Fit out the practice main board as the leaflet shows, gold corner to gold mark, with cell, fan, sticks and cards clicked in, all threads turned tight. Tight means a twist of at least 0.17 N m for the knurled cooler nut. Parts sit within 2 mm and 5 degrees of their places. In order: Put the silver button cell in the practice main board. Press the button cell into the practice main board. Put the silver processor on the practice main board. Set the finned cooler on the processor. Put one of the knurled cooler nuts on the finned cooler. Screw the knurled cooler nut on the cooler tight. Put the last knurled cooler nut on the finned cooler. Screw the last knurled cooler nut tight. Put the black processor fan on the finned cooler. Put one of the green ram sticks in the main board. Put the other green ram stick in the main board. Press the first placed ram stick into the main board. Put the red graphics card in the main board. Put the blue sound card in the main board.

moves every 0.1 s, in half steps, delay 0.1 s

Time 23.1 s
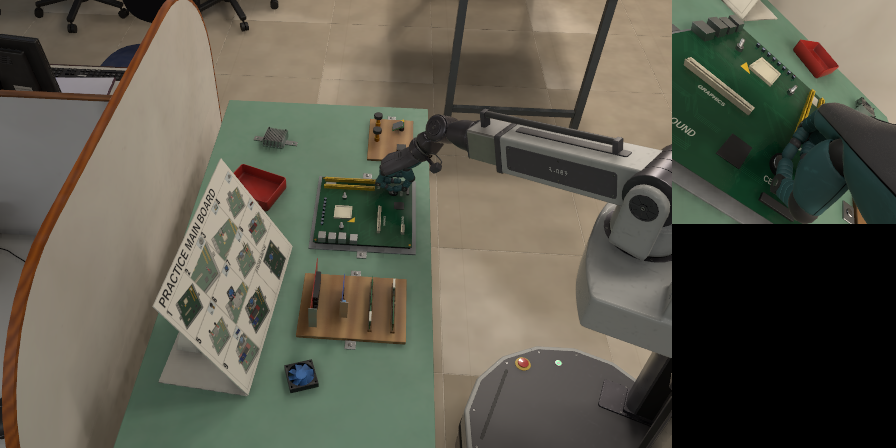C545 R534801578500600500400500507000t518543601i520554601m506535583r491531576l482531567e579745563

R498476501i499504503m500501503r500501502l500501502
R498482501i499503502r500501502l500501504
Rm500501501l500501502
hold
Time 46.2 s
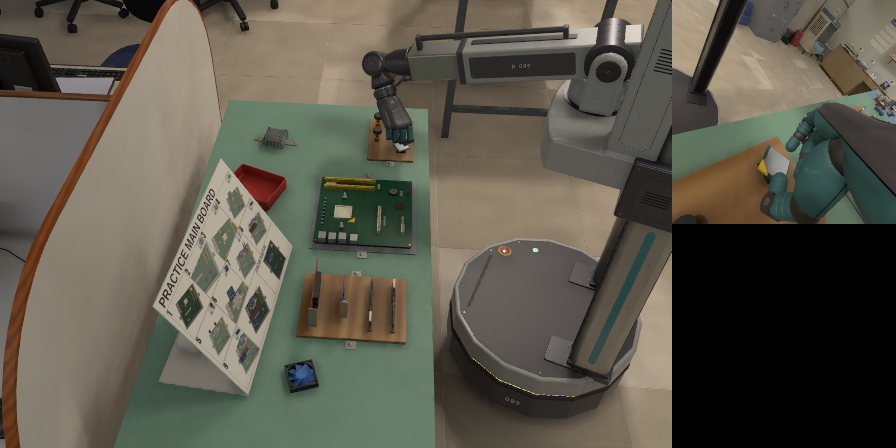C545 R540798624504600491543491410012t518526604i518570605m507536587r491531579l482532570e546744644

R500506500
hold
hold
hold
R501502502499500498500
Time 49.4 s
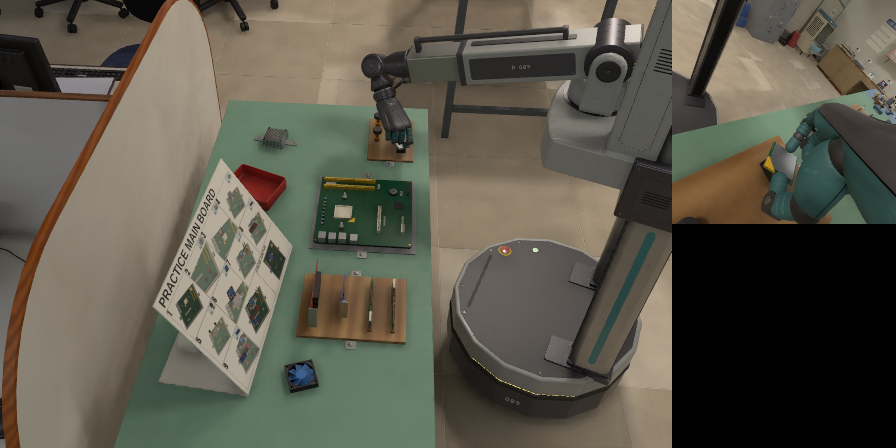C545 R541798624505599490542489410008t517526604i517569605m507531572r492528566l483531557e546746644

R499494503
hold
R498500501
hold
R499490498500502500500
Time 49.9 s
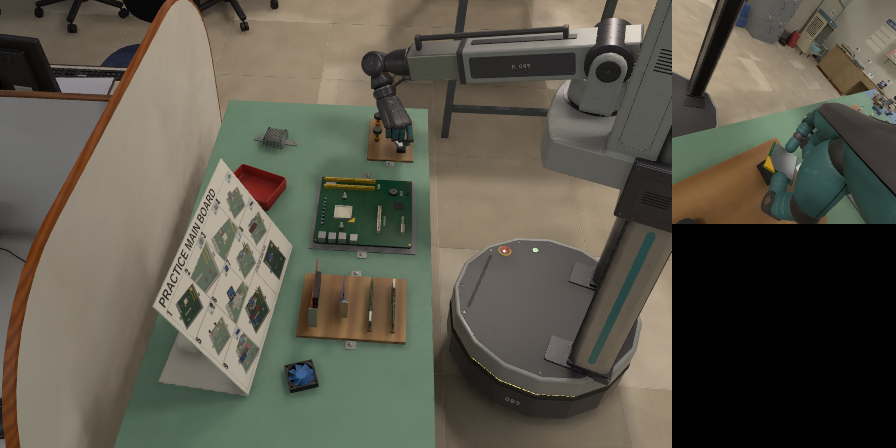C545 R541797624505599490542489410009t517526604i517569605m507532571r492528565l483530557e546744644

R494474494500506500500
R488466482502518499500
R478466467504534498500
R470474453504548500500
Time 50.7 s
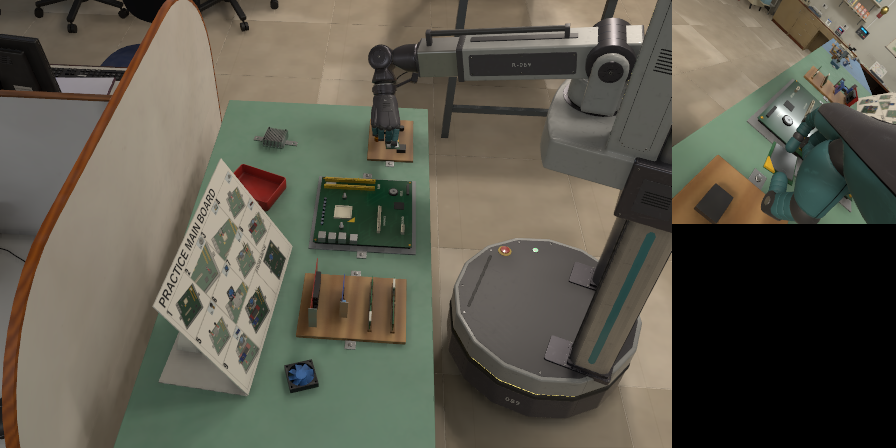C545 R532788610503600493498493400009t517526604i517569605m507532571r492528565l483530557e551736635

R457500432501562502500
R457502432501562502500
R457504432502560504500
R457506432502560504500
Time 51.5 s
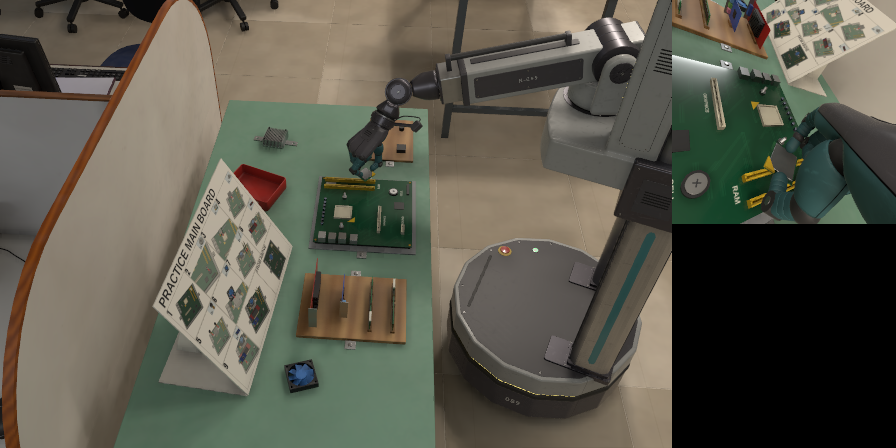C545 R514789580497600496421495439009t517526604i517569605m507532571r492528565l483530557e560736603

R460518438498560505500
R462520439498560505500
R466520446498556505500
R472522456498548505500
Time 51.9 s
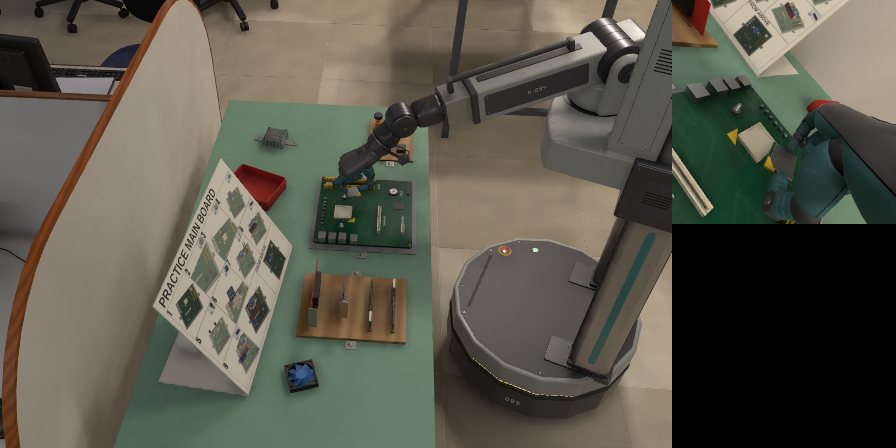C545 R506793566494600497402493480009t517526604i517569605m507532571r492528565l483530557e559739582

R480524472499536503500
R488520486499522503500
R494508497
hold
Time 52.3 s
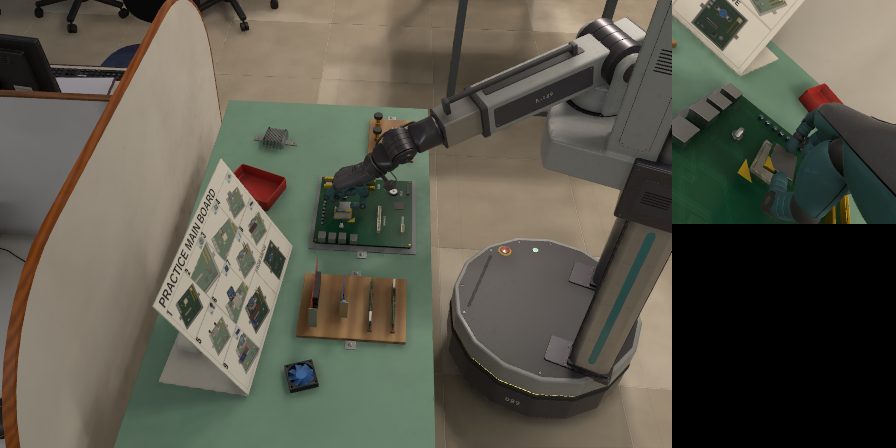C545 R501798559490600498401491507009t517526604i517569605m507532571r492528565l483530557e557744570

hold
R500504500498500501500
R499508498494502501500
R499510498
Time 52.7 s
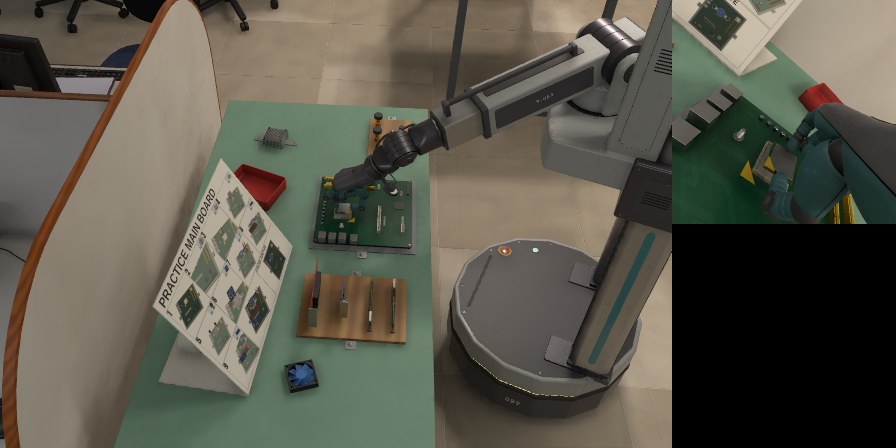C545 R501798558490599497401490508009t517526604i517569605m507532571r492528565l483530557e557745569

R498510501
R499510503498500501500
R499508503
R499506503
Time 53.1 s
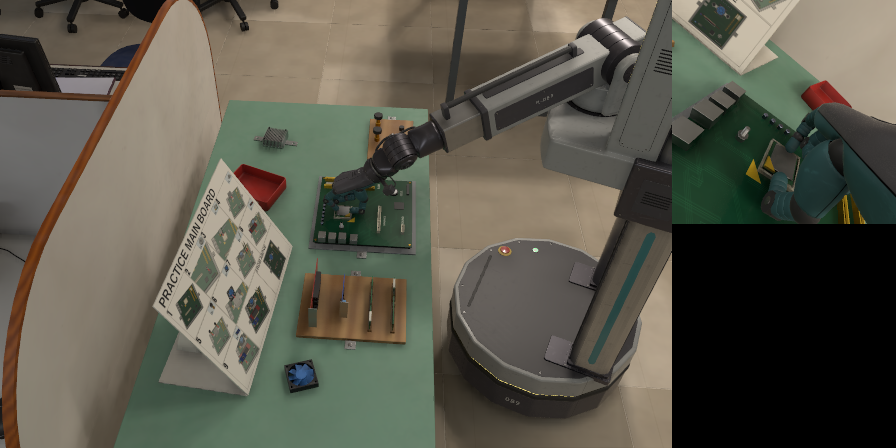C545 R501800558489599495401490509009t517526604i517569605m507532571r492528565l483530557e557747570

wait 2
Rt500503499i501496498r500500499
Rt499500500i500500501r500500501l501500500
R499502503t500499500i500501500r499500500l499500500
Rr500500499l499500500
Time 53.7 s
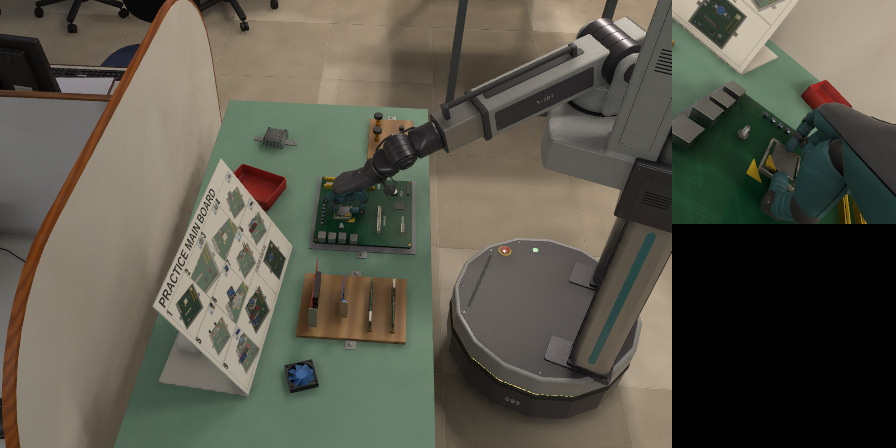C545 R501801558489599495401489509009t517527603i517569606m507532571r492528565l483530557e557747570

R498496501r500500499l500500501
R499484503l501500500
R499472503m500500504r500500503l501500502
R499466503m500502509l500501505
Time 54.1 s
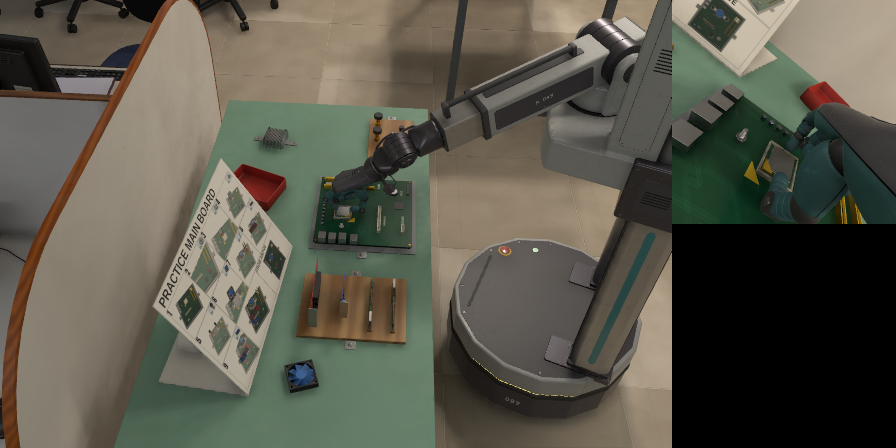C545 R501799558489599495401489509010t517526603i517570605m507532571r492528565l483530557e557746570

R499472503r500502509l500500508
Rm500503509r500501506l500501509
Rt500500501m499503508l500501504
Rr499501503l500501502
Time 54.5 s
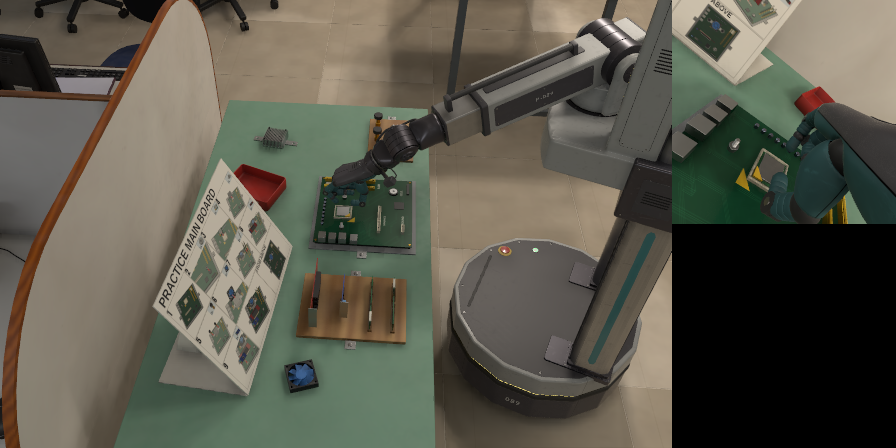C545 R501794558489599495401489509011t517526603i517570605m507534581r492529573l482531565e557742570

Rr499501503l500501502
Rt500499501i500501502
Rt501495506i499508509m499506511
Rt500483515i501520514m499524529r500500501l500500502
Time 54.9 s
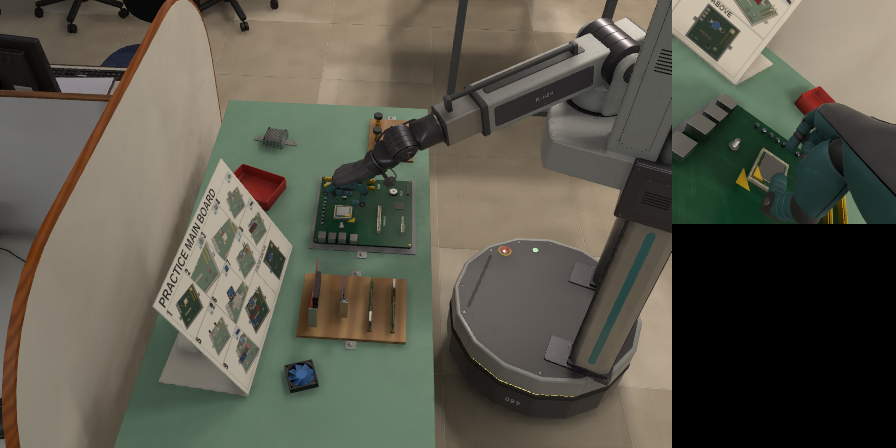C545 R501794558489599495401489509013t517525605i517571607m506536586r491530576l482532567e557742570

Rt501472516i504528511m499545535r500501501
Rt497471511m501556526r500501501l500501502
Rt499481504i504511501m501543511r500501501l500501502
Rt499490501i504506500m501529502
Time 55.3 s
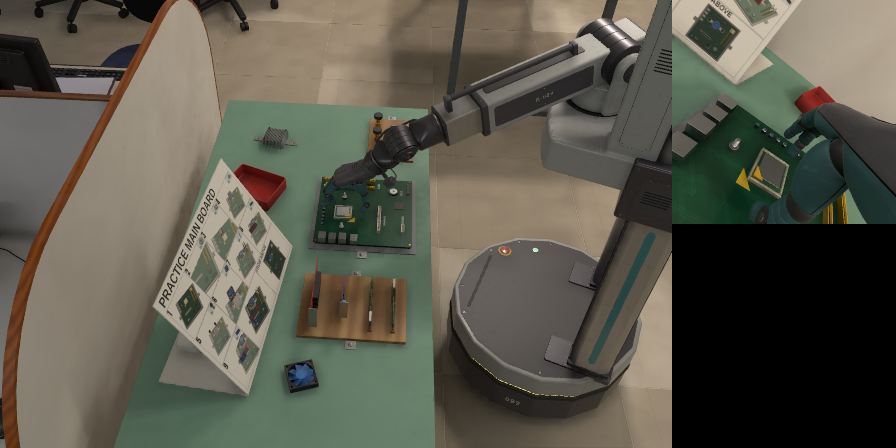C545 R501794558489599495401489509080t517496622i521599620m505585623r491531578l482532569e557742570

hold
Rt498498500l500500501
R494492510497500499500t498504500i500498501m500497500
R483480527493500499500i500496501l500500501
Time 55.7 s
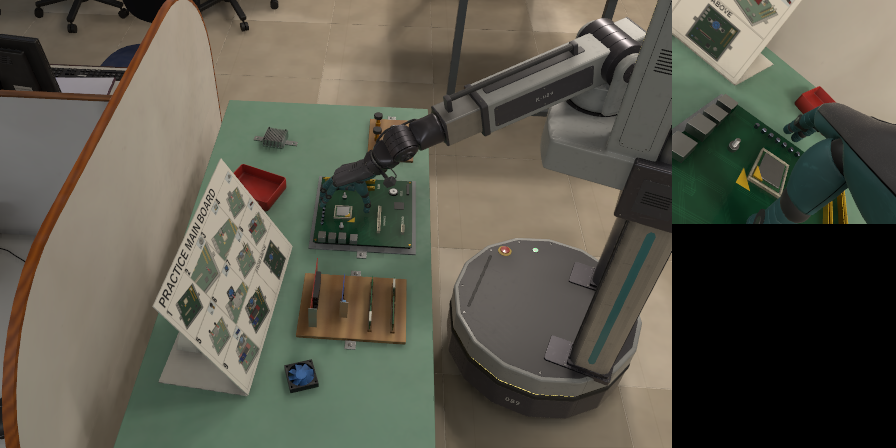C545 R501794558489599495401490509093t516490622i524603619m506604623r491531578l482532570e557742570

R468474551489502501500
R456474574484502500500t500503500i500497501m500497500
R446478593479502500500t500503499i500500501m500497499
R442484599478502501500t500503499m501497499
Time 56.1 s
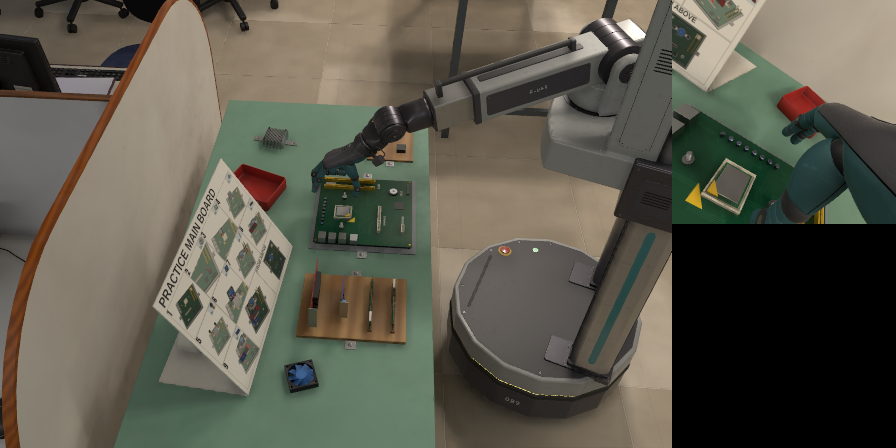C545 R493789569490598485401491510088t515495622i524599621m506599623r491531578l482532570e552738580

R439488601479504502500t500504500i500498501m501496500
R439490601479504502500t500501500i500499500m500499500
R440494600478502501500t500506501i500497501m500497501r500499498l501500500
R440496600479502500500t500501500i500499500m500499500r500500499l501500501
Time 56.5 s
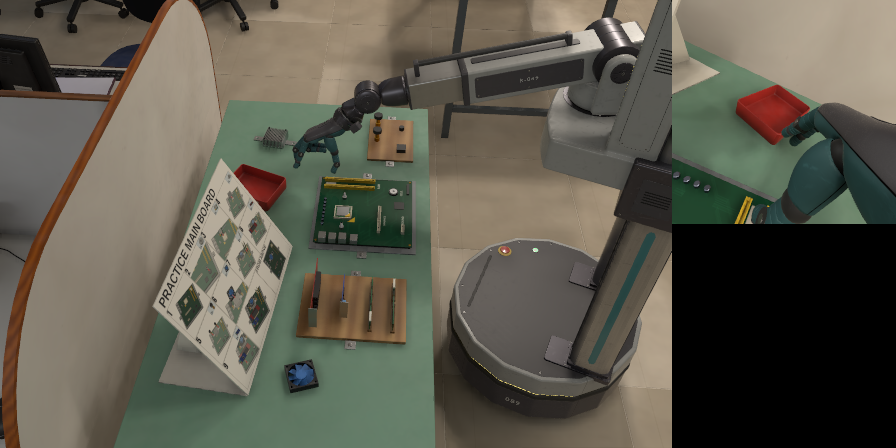C545 R480786590489595470401492514082t515499622i524598621m506596623r491531578l482532570e540738602

R439498601479504500500
R440500600479504500500t500504500i500497501m500497500r500500499l501500500
R442504599478502501500t500499500i500498501m500501500r500500499l500500501
R440506600478502501500m500501500r500500499
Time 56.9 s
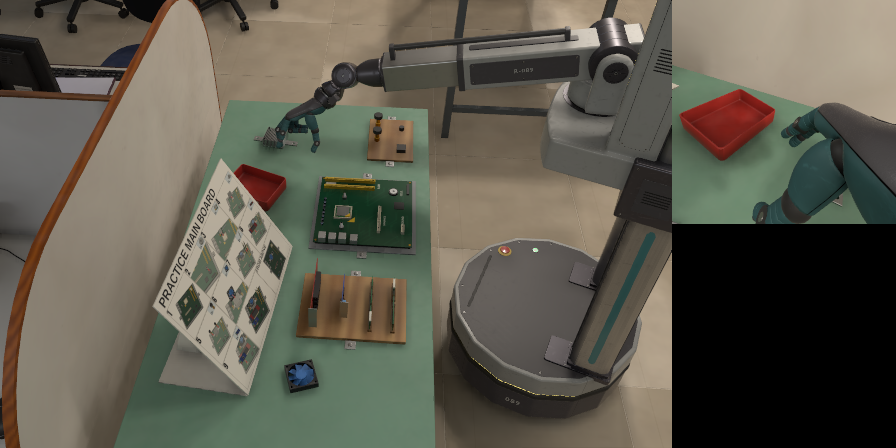C545 R467786610489589456401496516077t515502622i524595622m506594623r491531578l482532570e527740625

R439510599478504501500
R442512595478504501500
R452518580479502500500
R466524559484502500500
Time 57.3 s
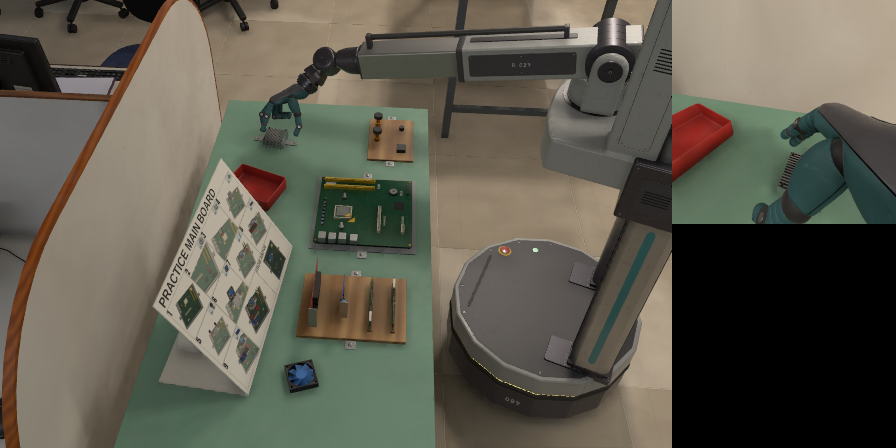C545 R454788630488580441402499518079t515500622i524594622m506595623r491532578l482532570e513745648

R481520535491502500500
R494510514
hold
hold
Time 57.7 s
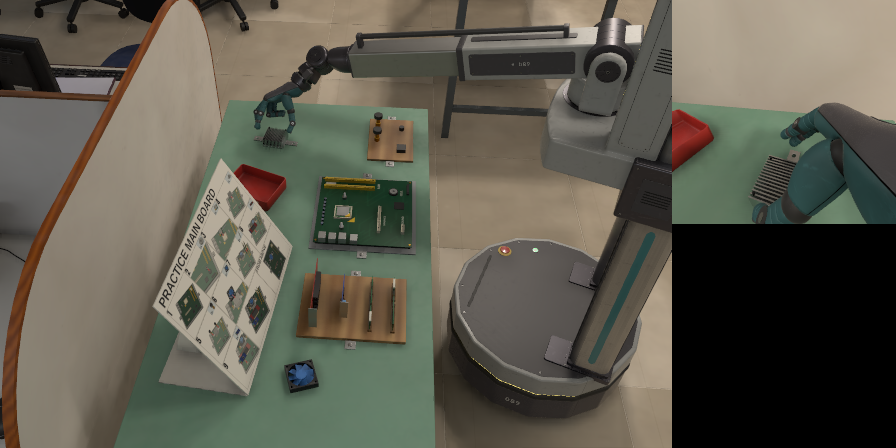C545 R451791636488577437402500519079t515500622i524594622m506595623r491532578l482532570e508750657

hold
hold
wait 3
R502508504498502501500
R506518506498506501500
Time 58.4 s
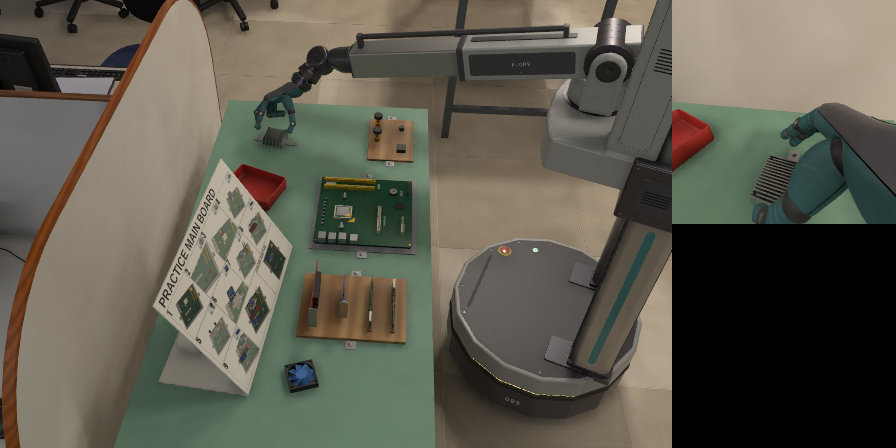C545 R451791636487577437402500519079t515500622i524594622m506595623r491532578l482532570e508750657

R506524506
R502524504
R499524503
R500522500
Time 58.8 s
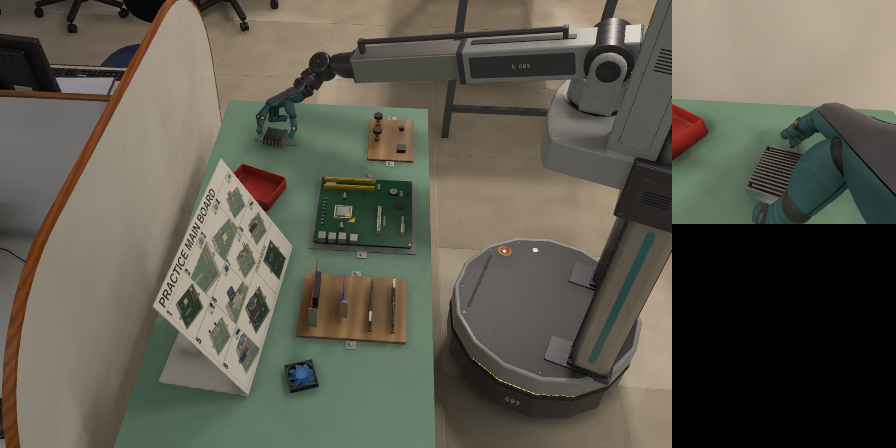C545 R451796637486576437402500522079t515500622i524594622m506595623r491532578l482532570e509754657

R501512502
hold
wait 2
Rt500503500i500497501m500497500
Rt500505500i500495501m500495500
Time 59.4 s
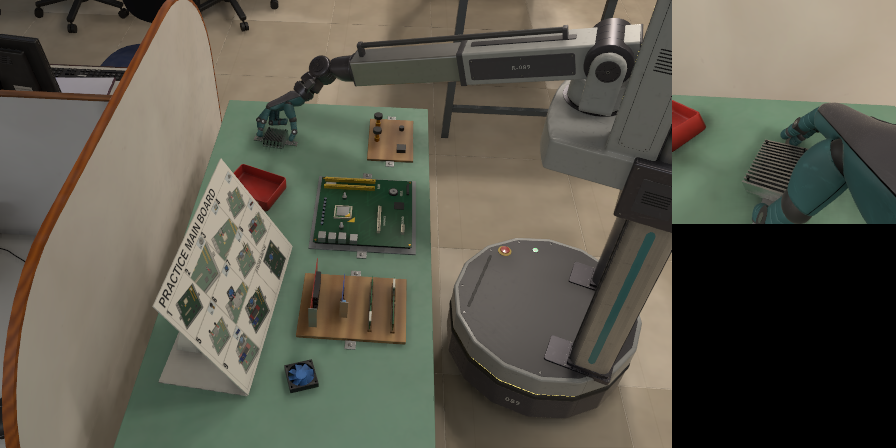C545 R451799637486576437402500522079t515500622i524594622m506595623r491532578l482532570e509757657

hold
Rt500504500i500495501m500495500
Rt500503500i500495500m500495500
Ri500496500m500495500
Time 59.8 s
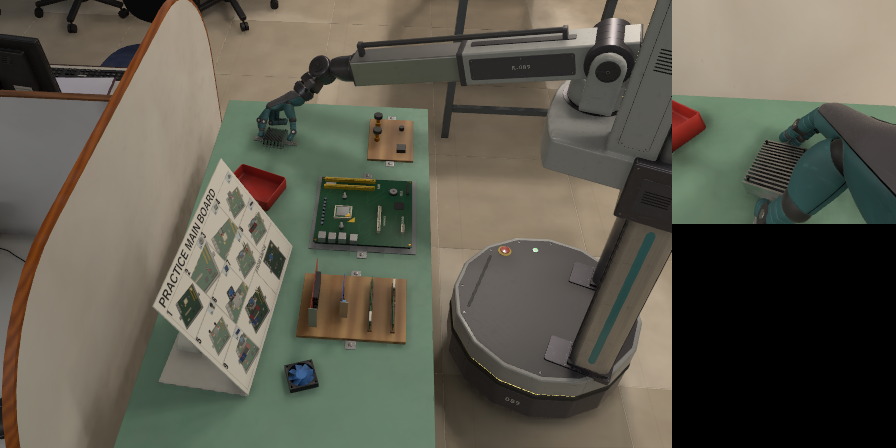C545 R451799637486576437402500522070t515505622i524589623m506590623r491532578l482532570e509757657

Rt500503500i500496500m500495500
Rt500503500i500495500m500495500
Rt500503500i500494500m500495500
Rt500503500m500495500
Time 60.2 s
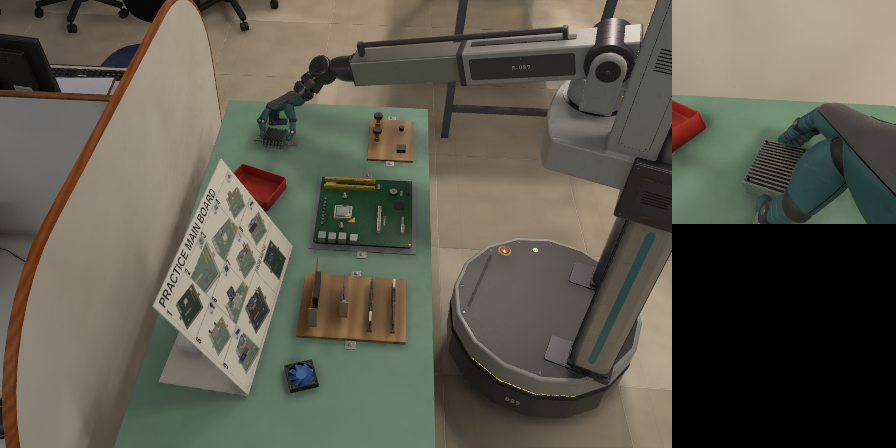C545 R451799637486576437402500522060t515508622i524584623m506584623r491532578l482532570e509757657

Rt500499500i500501500m500495500
Rt500506499i500497500m500497499l501501500
Rt501519498i499491500m500492498r500499496l501500497
Rt501530494i499485499m499487497l502499496
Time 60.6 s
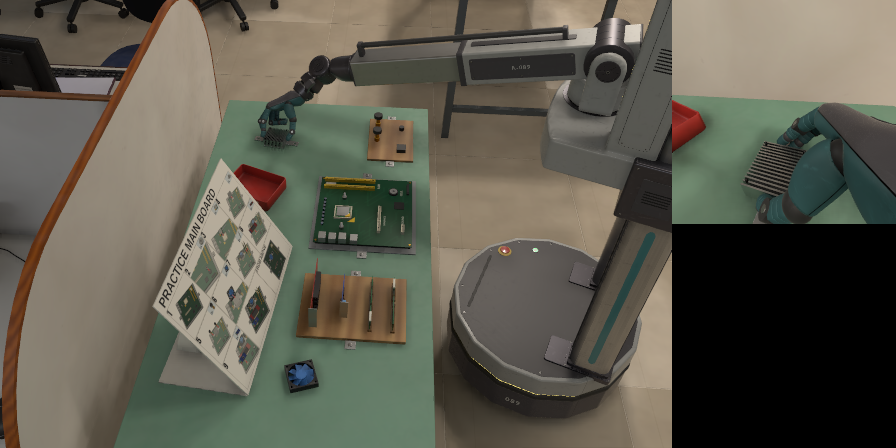C545 R451799637486576437402500522056t516510622i524581623m506581623r491532578l482532570e509757657

Rt502531493i499484498m499484496r500499496l502499496
Rt502532492i499482498m499482496r500499496l502500496
R502490499r500499496l501499496
R503472494500502500500r500499496l501499496
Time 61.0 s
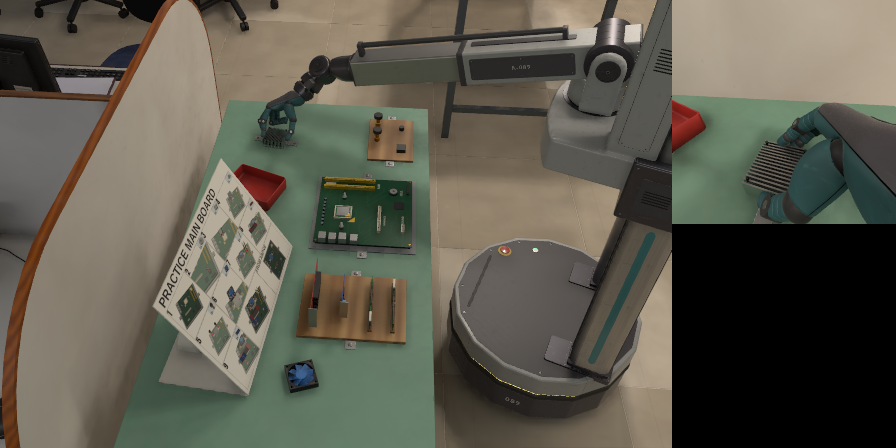C545 R451799637486576437402500522054t515512622i524581623m506581623r492530574l483531565e509757657

R514456476503512496500r500499496l501499496
R531450452508526493500r500499496l501500496
R546452430513536491500r500499496
R555456416513542491500r500499496
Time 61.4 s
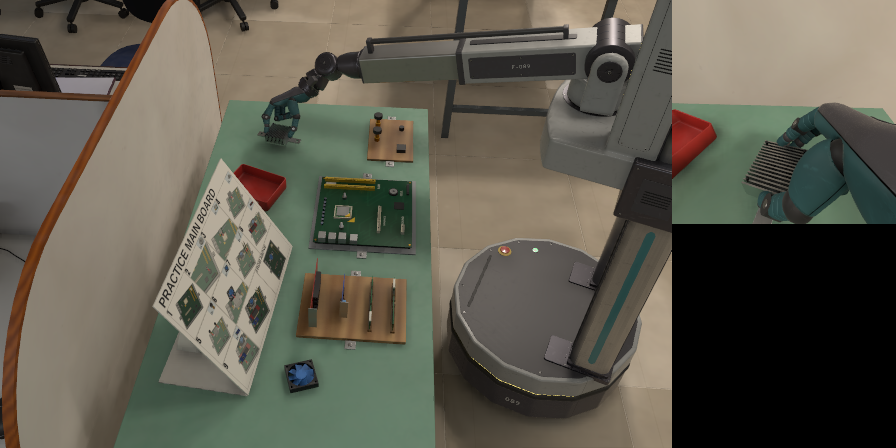C545 R456790630480579442406502534054t515512623i524581623m506581623r492529569l484530560e514749649

R560464409511544492500r500500496l500501498
R561470406510546493500
R560474404509546495500
R558480405508546498500r500500497
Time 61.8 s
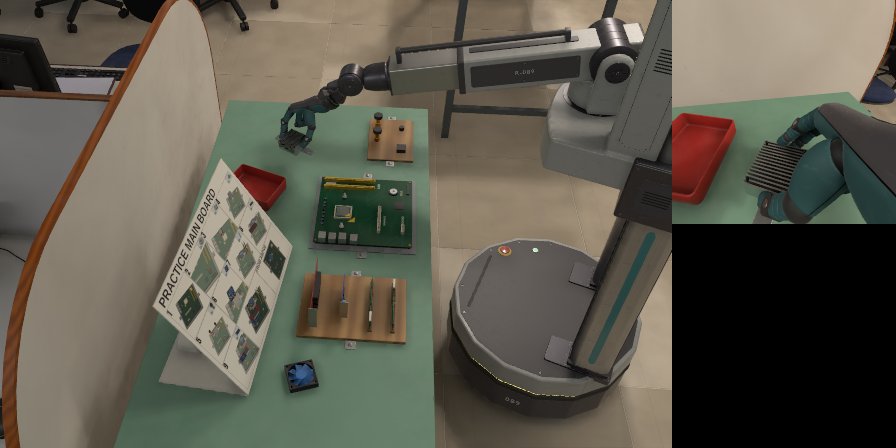C545 R468783611468585457422503563054t515512623i524581623m506581623r492529566l483531557e530738619

R560484404506546499500
R558488405505546502500
R560492404502548504500
R560496404501548506500
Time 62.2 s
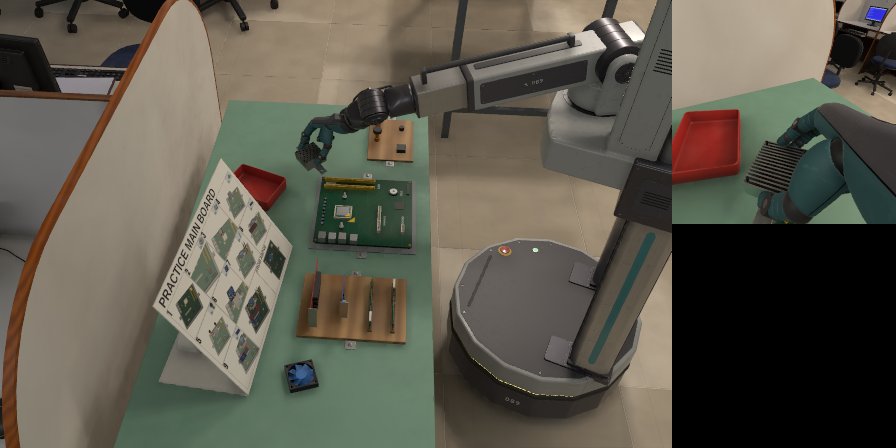C545 R480780590456586474448499585054t515512623i524581623m506581623r492529565l483531556e543735590

R560502404499548507500
R559506402499548510500
R555516409497548511500
R553526412496548514500
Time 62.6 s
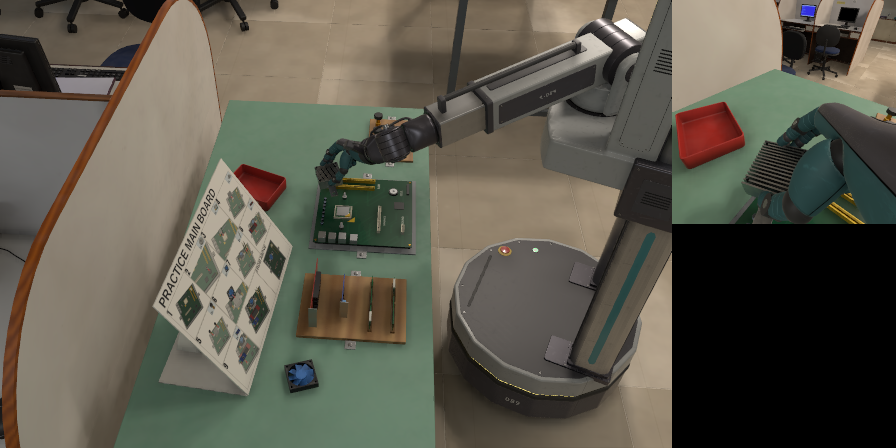C545 R493780570443582491481498598054t515512623i524581623m506581623r492529565l483531556e552737562

R543532432495540512500
R528538455496528509500
R514532479497514504500
R503518494
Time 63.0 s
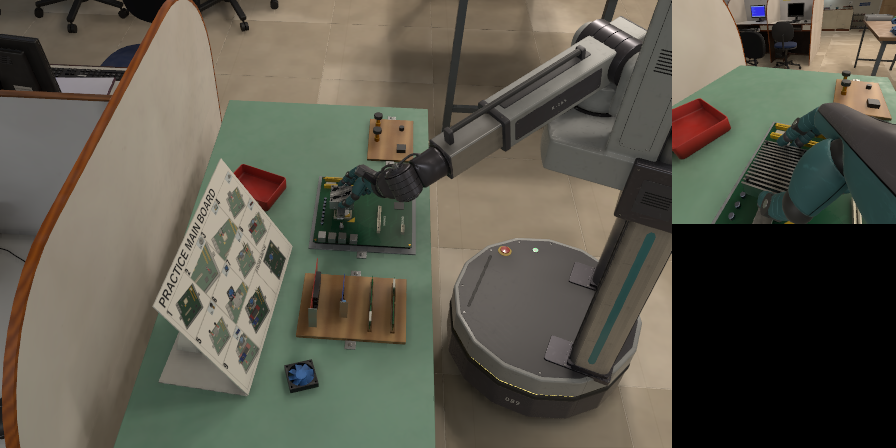C545 R501787558435576504506500600054t515512623i524581623m506581623r492529565l483531556e555744542

hold
hold
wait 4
R497500504
hold
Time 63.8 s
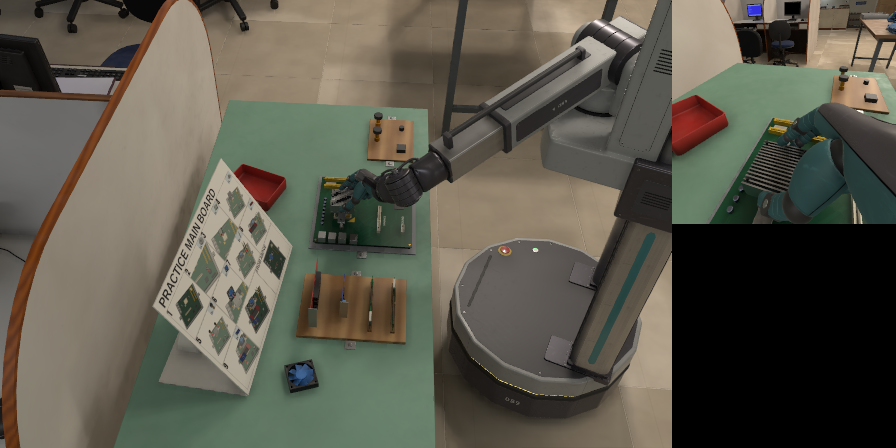C545 R501788557436576504507501600054t515512623i524581623m506581623r492529565l483531556e555746541

hold
hold
R502504504
R503512505
R500514504
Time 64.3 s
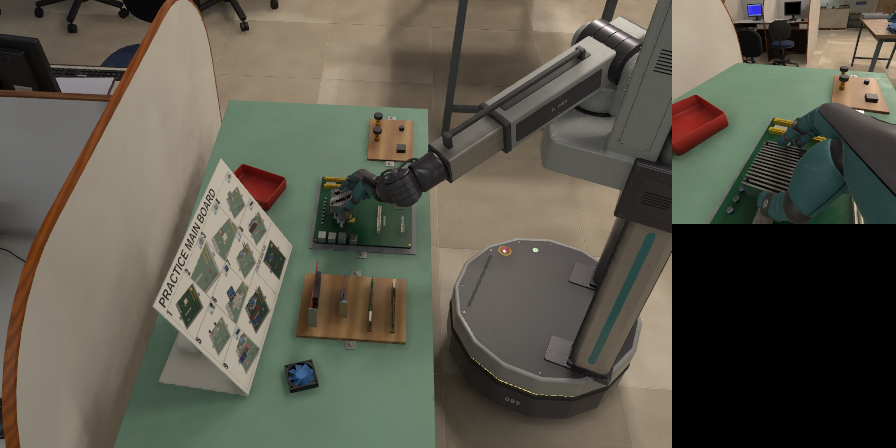C545 R501789558436576504507501600054t515512623i524581623m506581623r492529565l483531556e555746541

R499512503
R499510503
R499510503
R499510503
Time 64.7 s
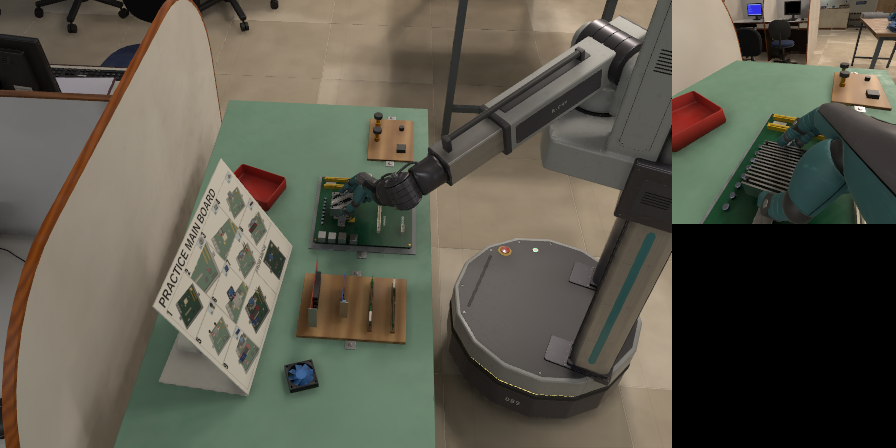C545 R501791558436576504507501600054t515512623i524581623m506581623r492529565l483531556e555749541

R501510502
R501506502
hold
Rt501531492m500482496
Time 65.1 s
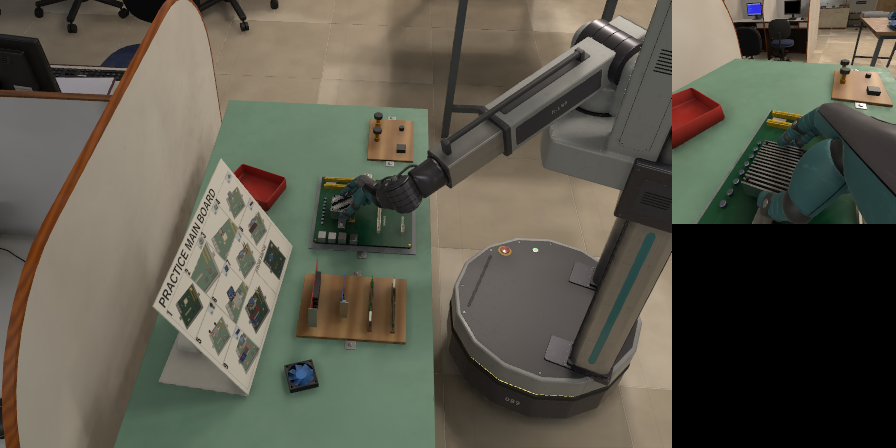C545 R501793558435576504507501600054t516512623i524581623m506581623r492529565l483531556e555751541

hold
Rt500524495i499486499m500487497
Rt500508499i499495500m500495499r500500499
Rt500499500i500501500m499500500r500500501
Rm499501500r499500500
Rt500499500i500501500r500500499
Ri500501500m500501500r500500499
Rt500497500i500503500m500503500
Rt500494499i500506500m500507500r500500503l500499503
Ri500507500m500508500r500501507l499500505
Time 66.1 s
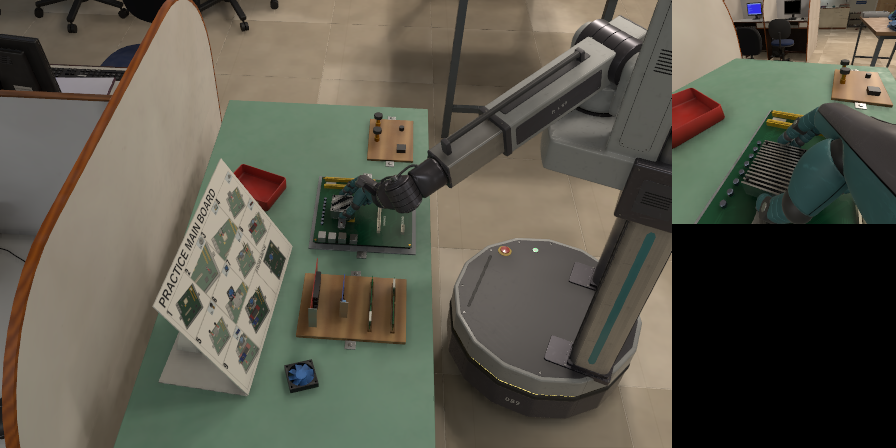C545 R501793558436576504507501600061t515508623i524585623m506584623r492529565l483531557e555751541

Rt500497500i500504500m500505500r500501505l499501510
Rt499500500r500501503
Rr499502507l500501507
Rr499501503l500501503
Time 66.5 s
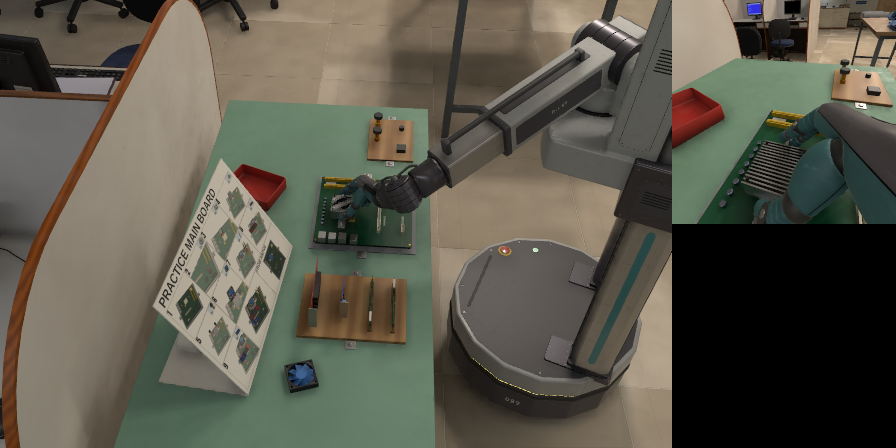C545 R501793558436576504507501600071t515504622i524590623m506591623r492530572l482532565e555751541

Rr499501503l500501502
R499494503r500501502l500501502
R499474503l501500503
R499450503r500500502
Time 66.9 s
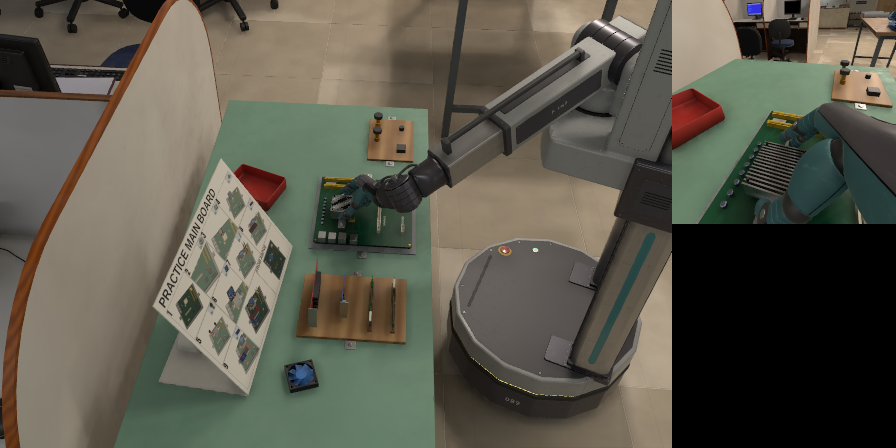C545 R501792558436576504507501600070t515505622i524590623m506591623r491531576l481532569e555750541

R499434503
R497430504
R497456504
R499486503
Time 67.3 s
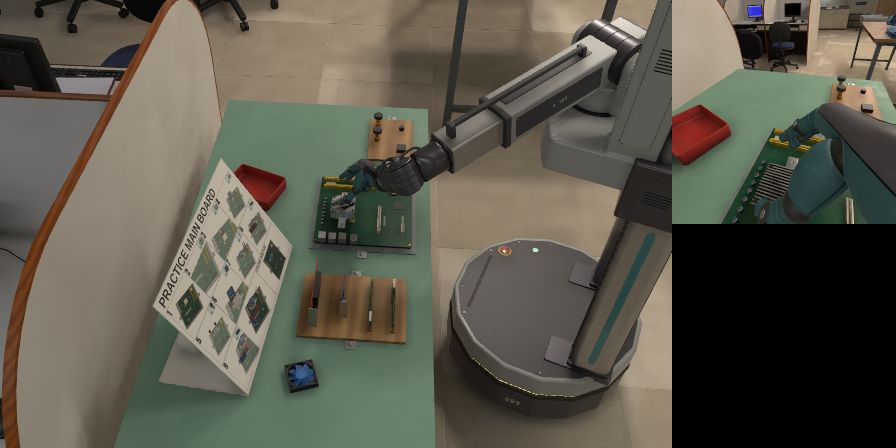C545 R501779558436577504507501600070t515505622i524590623m506591623r491531578l482532570e555739541

hold
hold
hold
B498504500
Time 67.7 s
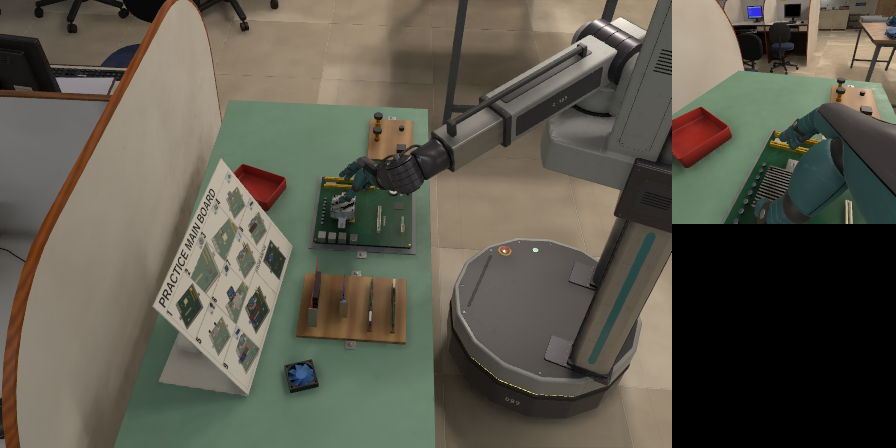C545 R501779558436576504507501600070t515505622i524590623m506591623r491531578l482532570e555738541

B495512500
B491520500
B488528500
B486534501
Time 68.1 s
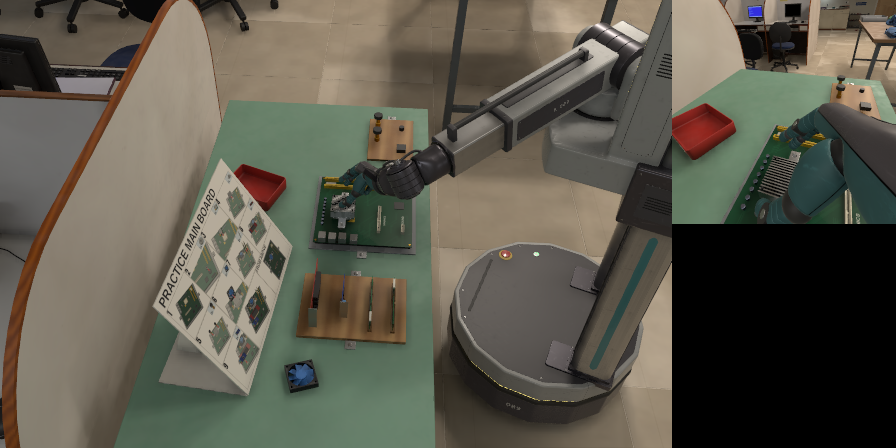C545 R501779552436576504507501600070t515505622i524590623m506591623r491531578l482532570e555738536

B484539501
B482543500
B481545500
B481544501
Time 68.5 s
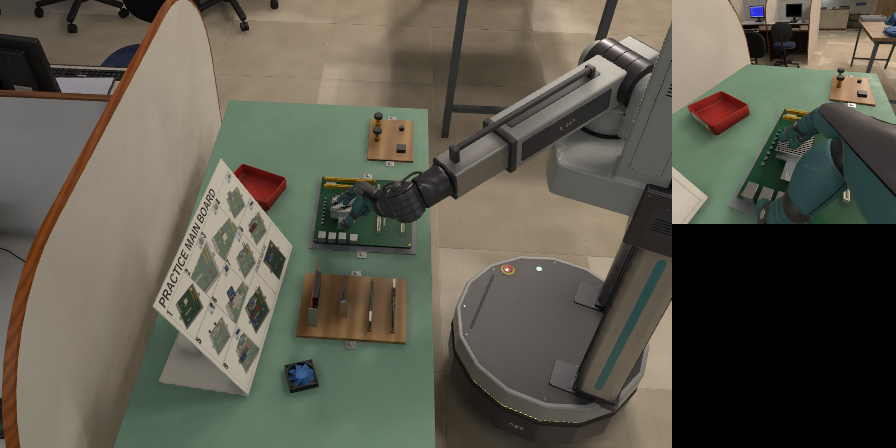C545 R500779533436576504507501600070t515505622i524590623m506591623r491531578l482532570e554738519

B481543501
B483539500
B485535500
B488528500
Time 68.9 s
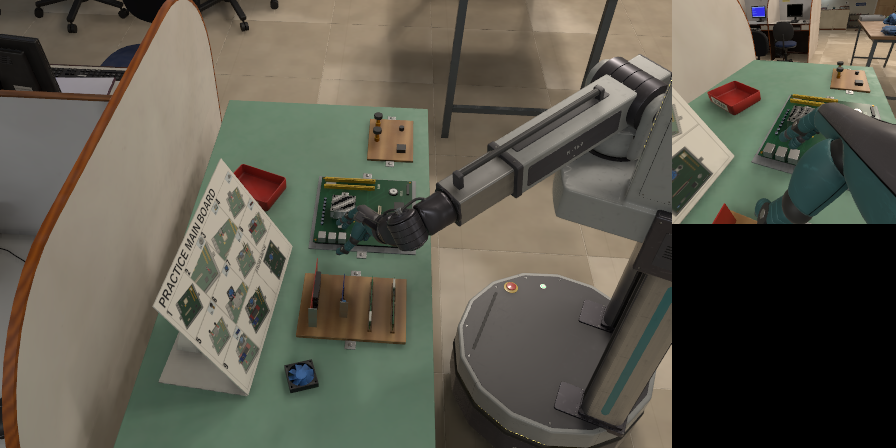C545 R500779513436576504507500600070t515505622i524590623m506591623r491531578l482532570e554738499

B491521500
B495513500
hold
hold
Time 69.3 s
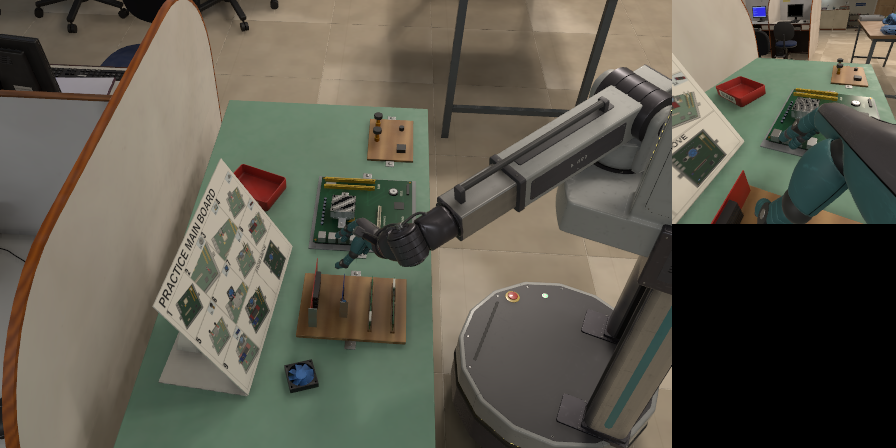C545 R499779505436576504507500600070t515505622i524590623m506591623r491531578l482532570e554738489

hold
hold
R493490520506492494500t500501500
R486480546512484489500t500504500i500497500m500496500
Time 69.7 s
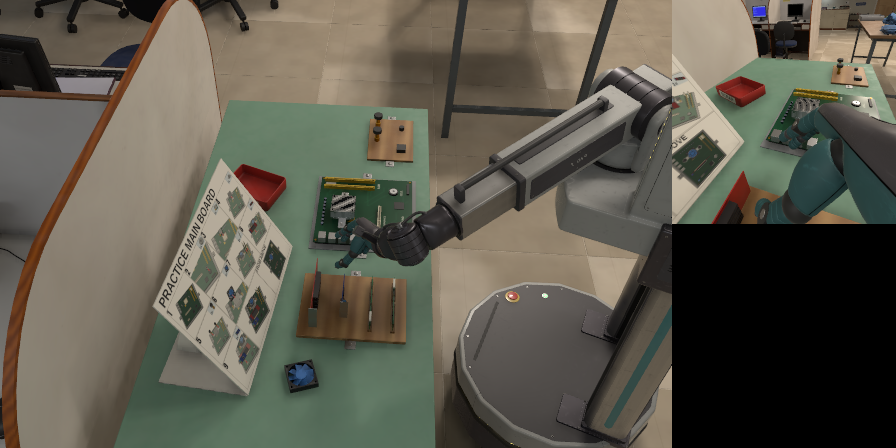C545 R499779505436577504506500600070t515505622i524590623m506591623r491531578l482532570e553738488

R484480579517474482500t500508500i500493500m500493500
R486486601520468478500t500511500i500491500m500490500
R492492616522464477500t500510500i500490500m500489500
R497496620520464478500t500507500m500489500
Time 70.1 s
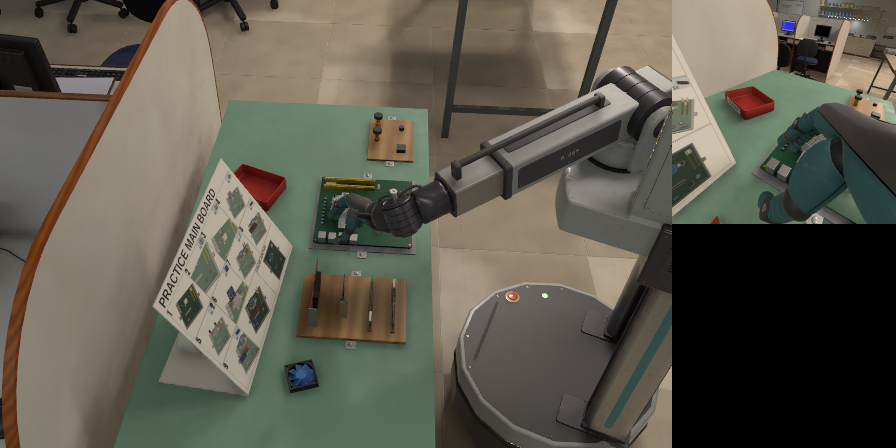C545 R496775523447584503485487598054t515513622i524582623m506583623r491531578l482532570e553735502

R501498620516466480500t500504500i500495500m500495500
R503500623515468481500t500504500i500495500m500496500
R507502623516468483500t500496500i500498500m500497499
R509504622514468483500t501506498i499493499m500492498r500499497l501500498
